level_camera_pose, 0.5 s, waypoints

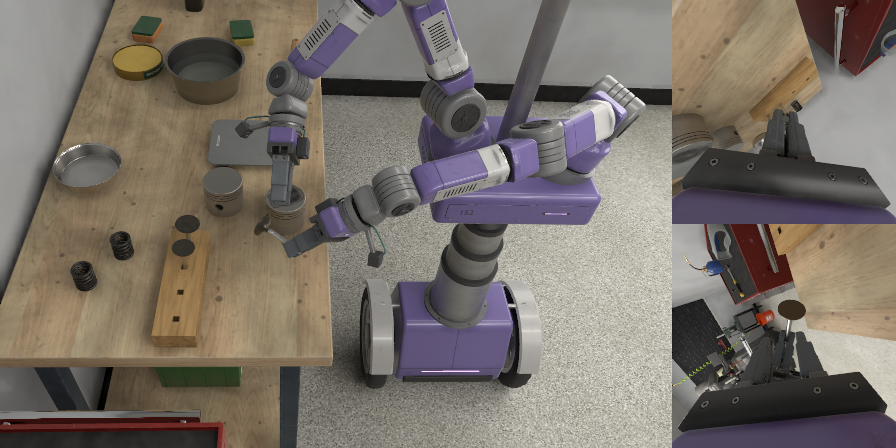R -47 850 829, -3 56 -83, 14 82 56, 34. L -17 902 749, -77 63 -9, -46 -65 -61, 8. Camera 1064, 5 74 67, 100 -7 0
R488713457497556417514582556034 L496725437423563491454435439008

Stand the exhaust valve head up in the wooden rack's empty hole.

R487714457499557418525580555034 L496724437423563492460443428000
